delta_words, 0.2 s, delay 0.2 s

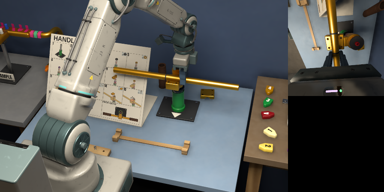R 88 881 1180, 1 100 0, 32 0 95, 22. Base. Camera 1860, -4 63 78, 100 6 0

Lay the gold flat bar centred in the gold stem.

R down 6 tipaway 0 close 22 B500500500
